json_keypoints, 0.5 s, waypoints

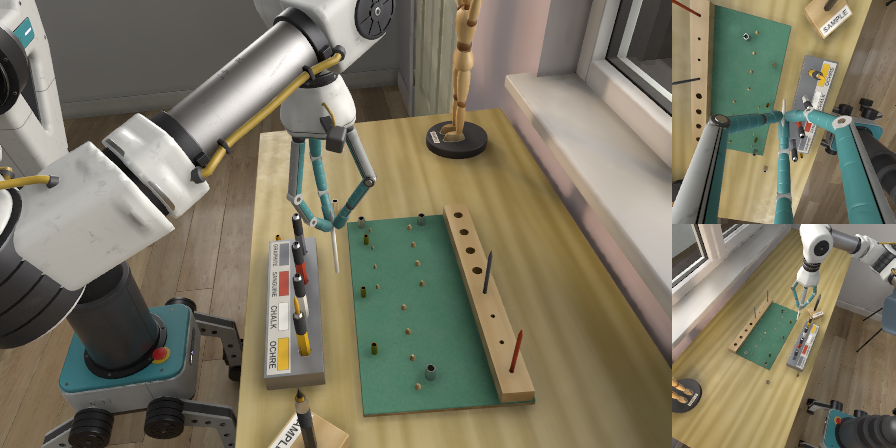R 522 -317 968, 1 -1 -100, -93 36 -1, 2, tips 0 -8 199, 6 4 199, -6 3 199. Base. Camera 499 -843 1411, 4 76 -65, 99 -12 -8
{"arm": {"points": [520.2, -316.1, 1087.6, 531.6, -320.8, 967.7, 511.4, -313.0, 967.4], "thumb": [0.0, -8.0, 198.9], "index": [6.3, 3.6, 199.2], "middle": [-5.7, 3.1, 199.3]}, "base": [0.0, 0.0, 0.000]}

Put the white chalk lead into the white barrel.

{"arm": {"points": [462.2, -291.9, 1091.6, 471.5, -295.1, 971.5, 452.8, -288.0, 971.6], "thumb": [0.0, -2.6, 197.3], "index": [-1.6, -0.5, 195.8], "middle": [2.5, -1.4, 196.1]}, "base": [0.0, 0.6, 0.000]}
